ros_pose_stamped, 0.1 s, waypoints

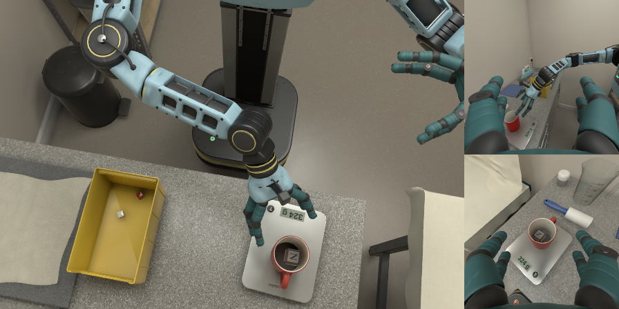R 582 150 188, 57 42 -71, 60 -80 1, 104, tips 19 -60 131, 19 60 131, -19 60 131, -19 -61 131. L 384 313 432, 36 -93 -7, -93 -35 -5, 112, tips 19 66 131, 19 -66 131, -19 -66 131, -19 66 131. Camera 726 76 1057, -30 -6 -95, -18 98 0
right_pose: {position: {x: 0.5815, y: 0.1504, z: 0.1881}, orientation: {x: -0.875, y: -0.296, z: -0.365, w: 0.115}}
right_gripper: {position: 0.1039}
right_thumb: {thumb_x: 0.0189, thumb_y: -0.0603, thumb_z: 0.1308}
right_index: {index_x: 0.0186, index_y: 0.0599, index_z: 0.1310}
right_middle: {middle_x: -0.0186, middle_y: 0.0600, middle_z: 0.1313}
right_ring: {ring_x: -0.0186, ring_y: -0.0606, ring_z: 0.1313}
left_pose: {position: {x: 0.3843, y: 0.3131, z: 0.4323}, orientation: {x: 0.592, y: -0.429, z: 0.571, w: 0.373}}
left_gripper: {position: 0.1117}
left_thumb: {thumb_x: 0.0186, thumb_y: 0.0661, thumb_z: 0.1310}
left_index: {index_x: 0.0186, index_y: -0.0662, index_z: 0.1310}
left_middle: {middle_x: -0.0186, middle_y: -0.0662, middle_z: 0.1310}
left_ring: {ring_x: -0.0186, ring_y: 0.0662, ring_z: 0.1310}

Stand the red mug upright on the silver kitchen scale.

right_pose: {position: {x: 0.5746, y: 0.1460, z: 0.2163}, orientation: {x: -0.876, y: -0.297, z: -0.362, w: 0.115}}
right_gripper: {position: 0.1035}
right_index: {index_x: 0.0186, index_y: 0.0598, index_z: 0.1311}
right_ring: {ring_x: -0.0186, ring_y: -0.0605, ring_z: 0.1313}
left_pose: {position: {x: 0.3845, y: 0.3132, z: 0.4319}, orientation: {x: 0.592, y: -0.429, z: 0.571, w: 0.372}}
